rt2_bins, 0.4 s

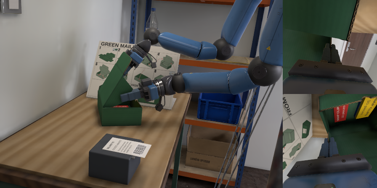R 624 -115 157, 56 20 -80, -31 95 1, 6. L 570 86 124, 91 32 -26, -33 94 -1, 6. Base. Camera 418 1073 437, 8 -95 -28, -99 -11 7

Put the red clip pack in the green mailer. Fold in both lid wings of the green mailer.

0 125 126 124 128 115 134 255 125 129 124 136 119 121 254 128 128 128
